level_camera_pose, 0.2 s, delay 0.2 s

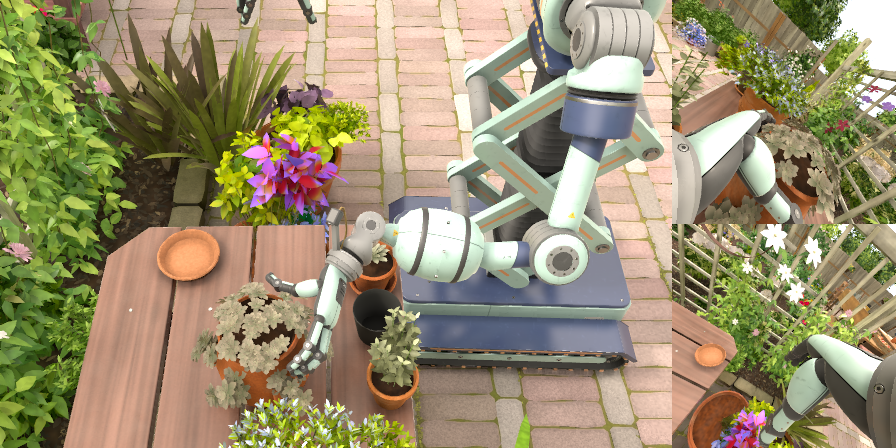R -101 712 1009, 0 100 0, -100 0 4, 96, tips 15 -12 123, 21 106 124, 4 106 125, -13 107 122. L -100 955 534, -92 31 -25, -27 -4 96, 96, tips 14 37 105, 21 -130 107, 4 -131 108, -12 -131 104. Camera 1738, 0 79 61, 100 0 0
R475678502500600500400500504096t500500500i500500500m500500500r500500500 L475739384408531475473496596096t500500500i500500500m500500500r500500500

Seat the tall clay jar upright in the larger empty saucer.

L476739384410541485481496598096t501500501
